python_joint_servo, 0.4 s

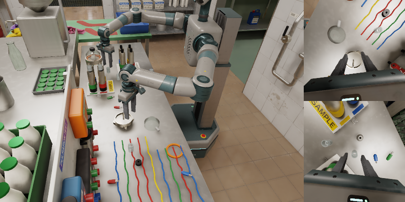R joints 94 17 -102 70 -83 81 -1, 724 -89 73, 0 0 -100, 80 -60 0, 54. L joints 92 73 -88 97 91 -94 -10, 550 536 121, 0 -1 -100, 55 83 -1, 54. Torso joints 600. Base. Camera 531 1359 888, -9 -77 -64, -100 9 4
right.servo_j([1.644, 0.295, -1.773, 1.218, -1.444, 1.421, -0.025])
right.gripper.move(0.054)
left.servo_j([1.602, 1.277, -1.534, 1.684, 1.594, -1.633, -0.174])
left.gripper.move(0.054)
torso.move(0.600)
base.move(0.000, 0.000, 0.000)

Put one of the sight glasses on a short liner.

right.servo_j([1.641, 0.295, -1.774, 1.217, -1.445, 1.419, -0.026])
left.servo_j([1.557, 1.321, -1.548, 1.364, 1.563, -1.575, -0.539])
torso.move(0.601)
